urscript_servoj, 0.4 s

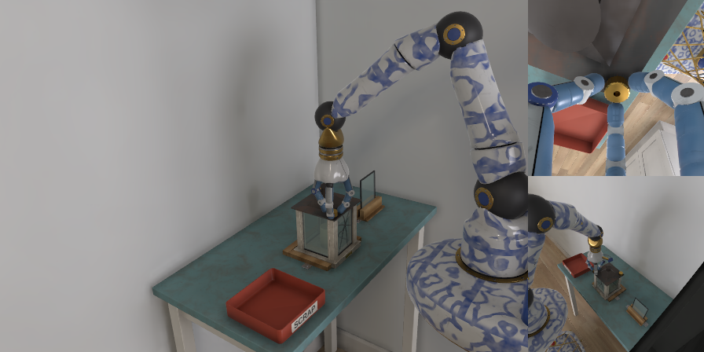R joints 28 20 40 116 -17 50 -154, 451 46 170, 0 0 -100, -100 7 0, 28, tips 0 -22 146, 20 11 147, -19 11 146. Torso joints 537. Base. Camera -168 1001 773, 61 -69 -40, -77 -64 -7
servoj([0.4859, 0.3532, 0.7062, 2.0210, -0.2934, 0.8706, -2.6853])
rq_move(204)
set_thumb([0.000, -0.022, 0.146])
set_index([0.020, 0.011, 0.147])
set_middle([-0.019, 0.011, 0.146])
set_torso([0.537])
set_base([0.000, 0.000, 0.0000])

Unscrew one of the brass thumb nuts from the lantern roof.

servoj([0.3381, 0.3045, 0.5218, 2.0139, -0.1863, 0.8751, -1.8599])
rq_move(203)
set_index([0.019, 0.011, 0.147])
set_base([0.000, 0.000, 0.0001])
